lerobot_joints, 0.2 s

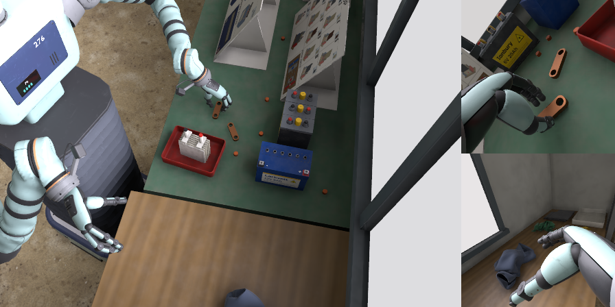R joints 37 31 -10 136 130 141 -132, 488 -217 348, 69 40 -61, 52 -86 2, 81, tips 13 -10 103, 18 89 104, 3 90 105. L joints 6 57 -29 120 39 -81 88, 393 326 27, 0 0 -100, -96 -27 0, 27, tips 13 -20 104, 20 -59 105, 5 -60 105. Torso joints 315. Base. Camera 811 -365 1153, -23 43 -87, 87 49 2
{"right_j1.pos": 37.1, "right_j2.pos": 31.0, "right_j3.pos": -10.4, "right_j4.pos": 136.2, "right_j5.pos": 129.9, "right_j6.pos": 141.1, "right_j7.pos": -131.9, "right_grip.pos": 100, "right_thumb_x.pos": 12.6, "right_thumb_y.pos": -10.3, "right_thumb_z.pos": 103.3, "right_index_x.pos": 17.8, "right_index_y.pos": 89.0, "right_index_z.pos": 104.3, "right_middle_x.pos": 3.4, "right_middle_y.pos": 89.6, "right_middle_z.pos": 105.3, "left_j1.pos": 5.6, "left_j2.pos": 57.1, "left_j3.pos": -28.9, "left_j4.pos": 119.6, "left_j5.pos": 38.8, "left_j6.pos": -80.8, "left_j7.pos": 88.0, "left_grip.pos": 33, "left_thumb_x.pos": 12.7, "left_thumb_y.pos": -19.8, "left_thumb_z.pos": 104.0, "left_index_x.pos": 19.8, "left_index_y.pos": -59.1, "left_index_z.pos": 104.9, "left_middle_x.pos": 5.2, "left_middle_y.pos": -59.7, "left_middle_z.pos": 104.9, "t1.pos": 315.1, "forward.pos": 0.0, "left.pos": 0.0, "turn_left.pos": 0.0}

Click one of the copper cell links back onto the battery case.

{"right_j1.pos": 37.1, "right_j2.pos": 31.0, "right_j3.pos": -10.3, "right_j4.pos": 136.2, "right_j5.pos": 129.9, "right_j6.pos": 141.1, "right_j7.pos": -131.9, "right_grip.pos": 100, "right_thumb_x.pos": 12.6, "right_thumb_y.pos": -10.3, "right_thumb_z.pos": 103.3, "right_index_x.pos": 17.8, "right_index_y.pos": 89.0, "right_index_z.pos": 104.3, "right_middle_x.pos": 3.4, "right_middle_y.pos": 89.6, "right_middle_z.pos": 105.3, "left_j1.pos": 5.2, "left_j2.pos": 55.8, "left_j3.pos": -29.9, "left_j4.pos": 117.6, "left_j5.pos": 36.3, "left_j6.pos": -78.6, "left_j7.pos": 87.3, "left_grip.pos": 34, "left_thumb_x.pos": 12.8, "left_thumb_y.pos": -19.5, "left_thumb_z.pos": 104.1, "left_index_x.pos": 19.9, "left_index_y.pos": -59.3, "left_index_z.pos": 105.0, "left_middle_x.pos": 5.2, "left_middle_y.pos": -59.8, "left_middle_z.pos": 104.9, "t1.pos": 315.1, "forward.pos": 0.0, "left.pos": 0.0, "turn_left.pos": 0.0}
